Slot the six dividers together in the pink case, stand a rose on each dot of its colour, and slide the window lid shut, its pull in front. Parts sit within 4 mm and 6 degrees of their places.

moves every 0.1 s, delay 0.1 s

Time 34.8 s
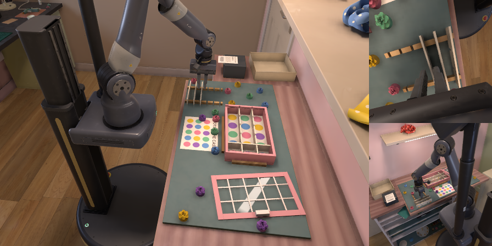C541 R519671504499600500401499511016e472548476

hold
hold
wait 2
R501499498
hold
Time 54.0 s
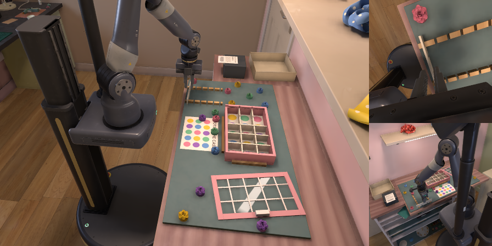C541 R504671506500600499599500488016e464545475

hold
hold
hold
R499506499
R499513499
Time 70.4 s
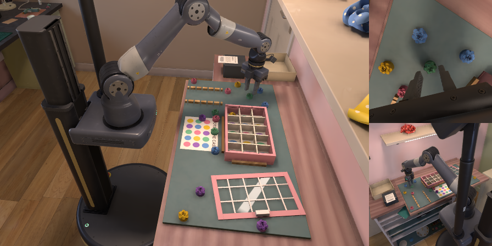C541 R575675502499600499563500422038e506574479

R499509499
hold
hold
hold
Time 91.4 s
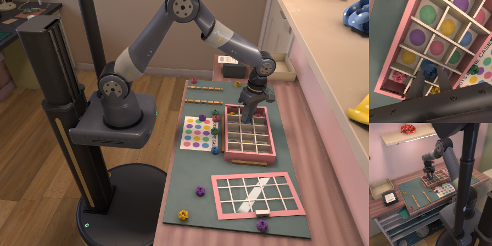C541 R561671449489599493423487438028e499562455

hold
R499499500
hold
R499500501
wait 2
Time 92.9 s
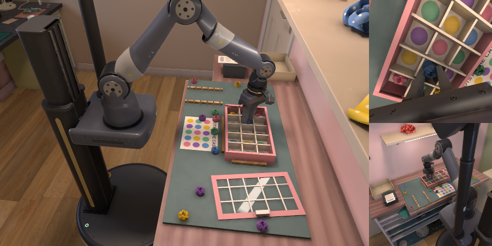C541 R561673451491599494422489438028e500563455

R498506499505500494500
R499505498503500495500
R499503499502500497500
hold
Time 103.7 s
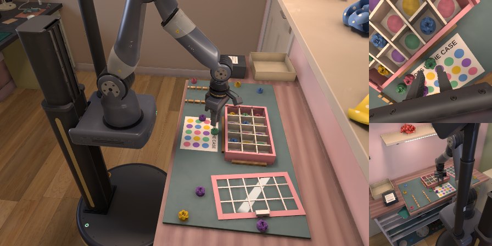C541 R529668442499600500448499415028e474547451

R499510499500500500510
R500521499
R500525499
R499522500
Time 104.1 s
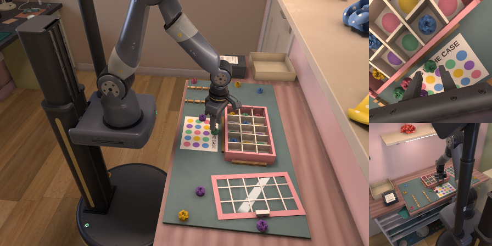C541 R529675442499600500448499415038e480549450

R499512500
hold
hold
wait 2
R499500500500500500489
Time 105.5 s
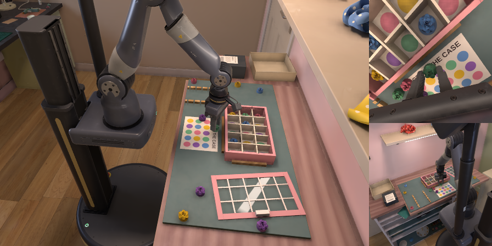C541 R529670442499600501448500415028e476547450

R506478498500486501500
R511487498501477503500
R515493498503469504500
R517497498504465503500
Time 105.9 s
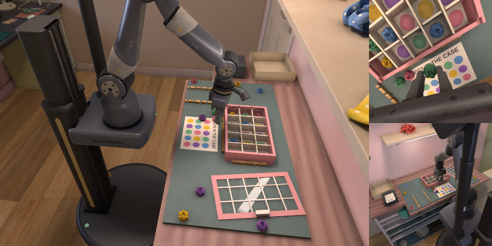C541 R533664441495600502478501402028e476547450

R518499497504464503500
R518500497504463502500
R518502497505462502500
R516505498505464502500
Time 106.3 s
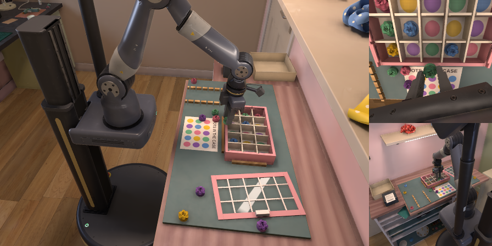C541 R541664440489599505532508406028e484552448

R515510498505468502500
R511513498504477501500
R505515499502489500500
R500512499
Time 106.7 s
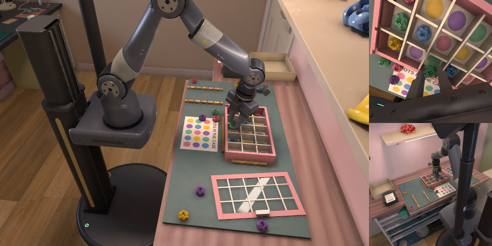C541 R546669439485599506562514423028e491557447

R499506500
hold
hold
hold
R499502500
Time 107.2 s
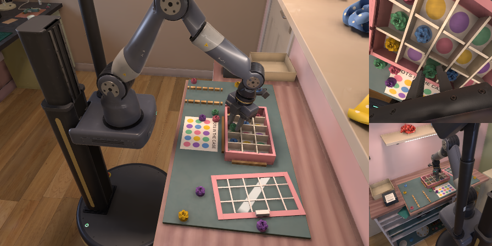C541 R546671439486599506562514423028e492557447

R499504499
R500504497
R502503496
R501502497500500499500
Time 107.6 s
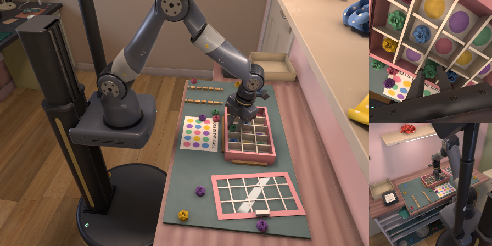C541 R547672439486599506562514423028e493558446

R500503498499500498500
R499504500497500494500
R499506501496500491500
R498506501496500492500
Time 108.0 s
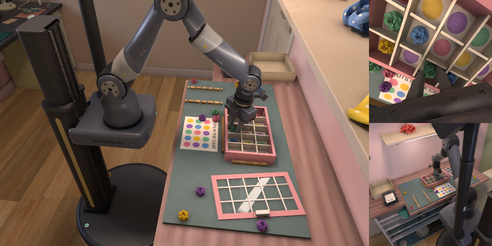C541 R547675439493600503563506422028e491557447

R499505501497500494500
R499503500
R499501500500500499500
hold
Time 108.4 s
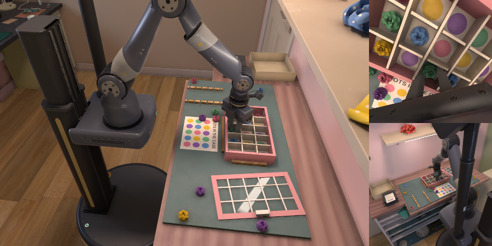C541 R547676439499600500563501422028e490556448

hold
R499499500500500500503
hold
hold
hold
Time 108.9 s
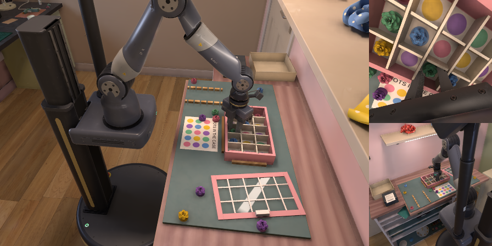C541 R547676439499600500563501422030e490556448

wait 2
R499499500500500500497
hold
R499493499
R499482499
R495476503
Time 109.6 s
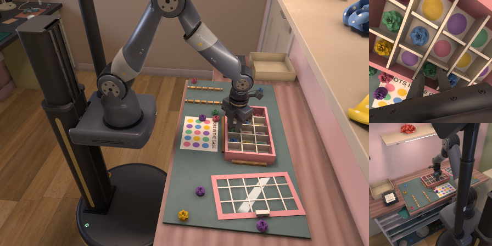C541 R547674439499600500563501422027e488554448

R488479510
R478486518
R468493525
R462497530
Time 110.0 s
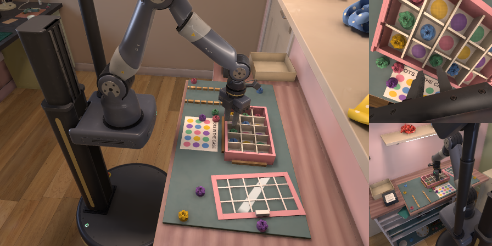C541 R540667444499600500563500422027e479549452

R460499532
R462502530
R465505527
R472509521
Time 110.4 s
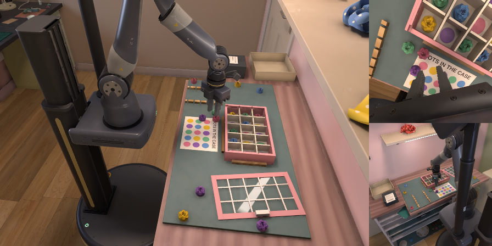C541 R524667458499600499563500422027e468544457

R484512512
R494510505
R498505501
hold
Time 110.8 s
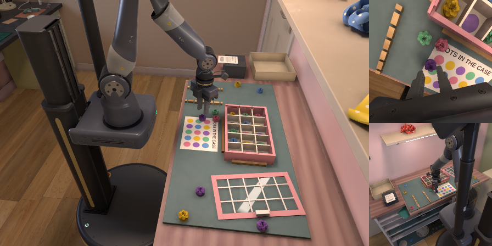C541 R518671463499600499563500422027e469544459

hold
hold
R500507499500500500510
R500514499
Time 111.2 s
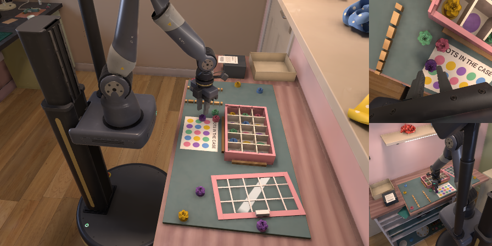C541 R518672462499600500563500422030e470545459

R500517499
R500515499
R500509499
hold
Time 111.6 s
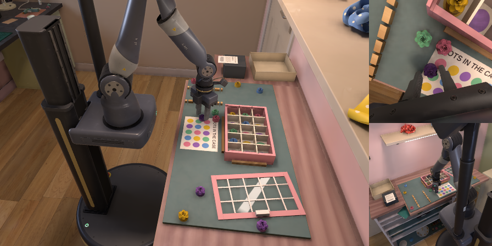C541 R518679462499600499563500422037e476547459

hold
hold
R499500500500500500489
hold
hold
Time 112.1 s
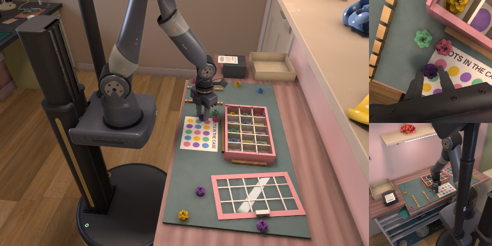C541 R518679462499600499563500422028e476547459

hold
R500495499
R500486499
R502475499
R506467497501500501500
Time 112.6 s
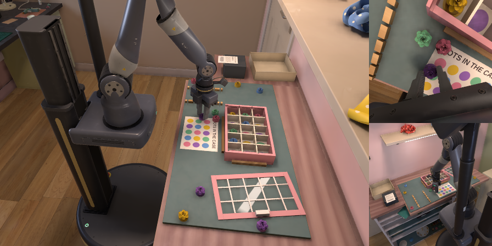C541 R518675462499600499563500422028e471545459

R518468493502500502500
R534478488502501504500
R544490485502501506500
R548498483503500507500
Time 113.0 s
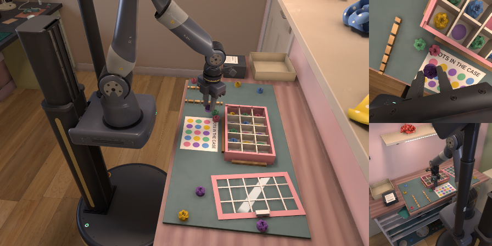C541 R529663459495600502562505422028e474546456

R544504484503500506500
R537510487502500504500
R524514492501500502500
R510517496501500501500
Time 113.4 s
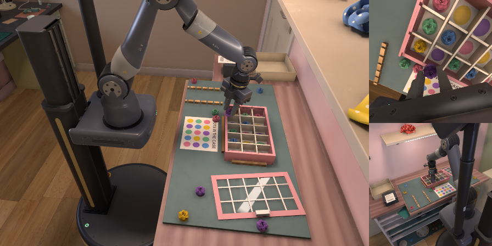C541 R546666453486599506562513422028e490555453

R502514499
hold
hold
hold
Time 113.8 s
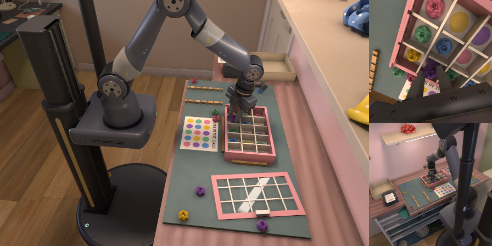C541 R548671452485599507561514422028e493557452

hold
R499502499
R499504499
R500504498
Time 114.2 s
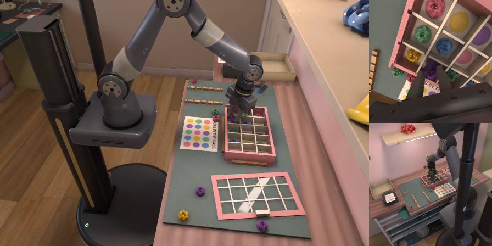C541 R548672452486599507561514422028e493558452

R502503496
R502503497499500499500
R500503499499500497500
R499505500497500494500
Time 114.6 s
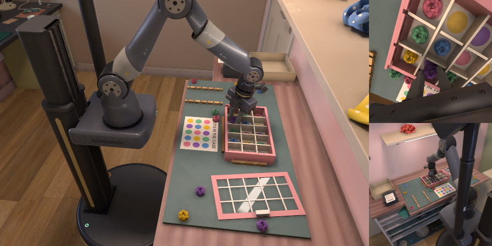C541 R548673451487599506562512422028e493558452

R499507501496500492500
R499507501496500492500
R499505501497500493500
hold
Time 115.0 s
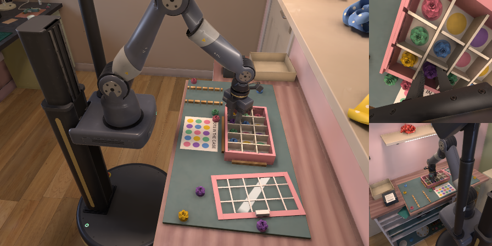C541 R548676452498600500562501422028e491556454

hold
R499500499
hold
R499500500500500500503
R499499500
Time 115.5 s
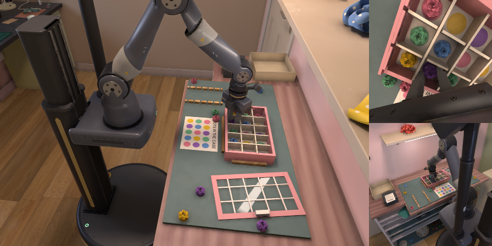C541 R548676452499600500562500422030e491556454

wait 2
R499499500500500500497
hold
R499493500
R499482499
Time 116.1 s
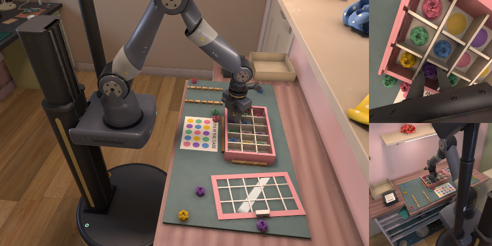C541 R548676452499600500562500422027e490556454

R497476493
R492479484
R487486472
R482492459
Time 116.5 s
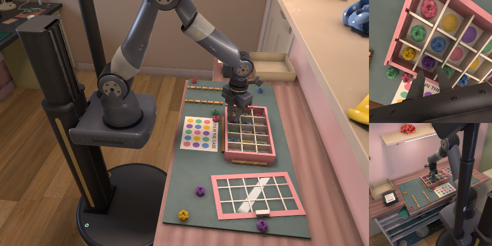C541 R546667447499600500562500422027e484551452

R478497452
R478499451
R477500452
R477500452
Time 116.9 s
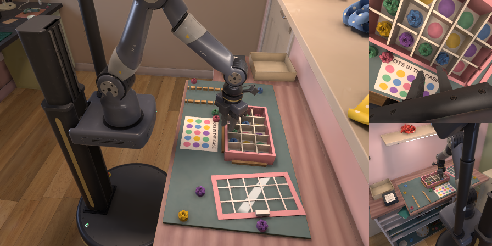C541 R537666427499600500562501422027e478549443

R478500452
R478500451
R478499451
R478499452
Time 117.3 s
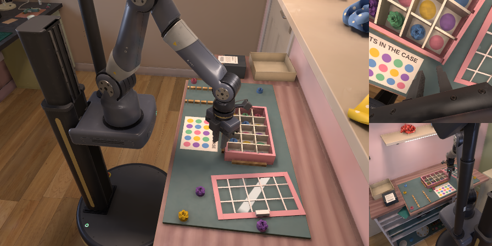C541 R527666406499600501562501422027e474549435

R478500452
R478500452
R478502453
R479505456
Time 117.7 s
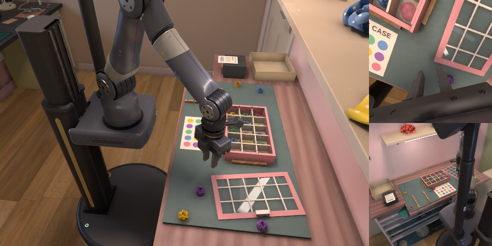C541 R518666386500600501562501422027e471551425

R484508466
R491512480
R496511491
hold
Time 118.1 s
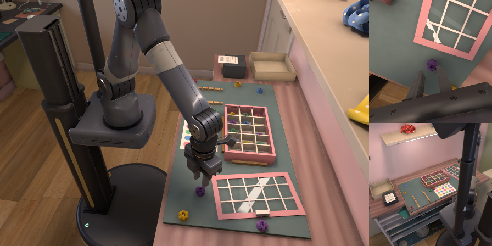C541 R512671373499600501562501422027e472554418

hold
hold
hold
hold
R500500501
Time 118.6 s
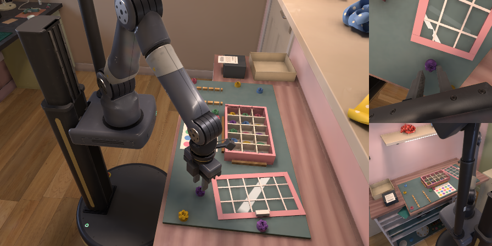C541 R512671373499600500562501422027e472554418

hold
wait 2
R500507500500500500510
R500515500
R500518500
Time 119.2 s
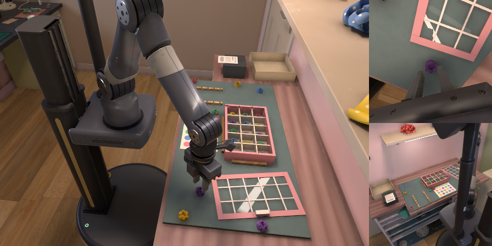C541 R512675373499600500562501422037e473556417

R500515500
R500509500
hold
hold
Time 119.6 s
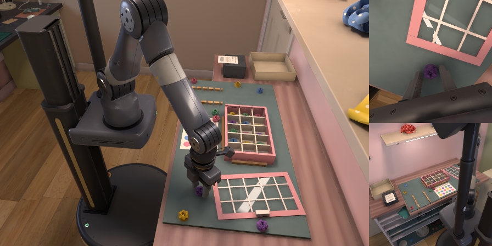C541 R512679373499600500562501422037e475558415

R499499500
hold
hold
R500499500500500500489
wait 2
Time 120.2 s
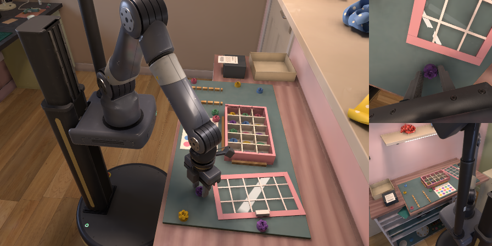C541 R512679373499600500562501422028e475558415

R499500501
R499496501
R499488501
R501477501
R504467504499500500500
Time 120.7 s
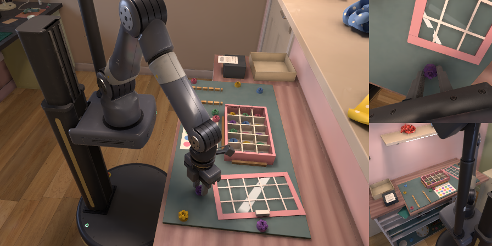C541 R512675373499600500562501422028e473555417

R512468512498500500500
R524477522496500500500
R532487529494500500500
R536494533494500500500
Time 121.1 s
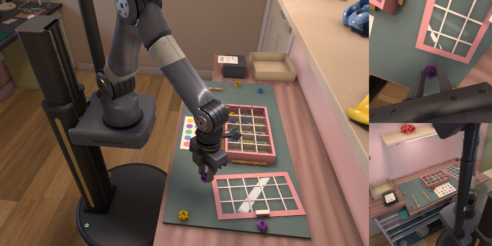C541 R520664379499600496562497422028e473551427

R537499534494500500500
R536500534493500500500
R536500534493499499500
R537499534494499499500
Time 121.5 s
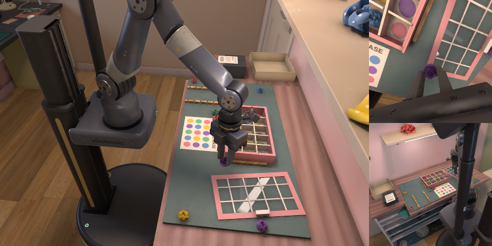C541 R536663394499599485562489423028e480552435

R537500534494500500500
R536500533494500500500
R532503528494500499500
R525508521495500499500
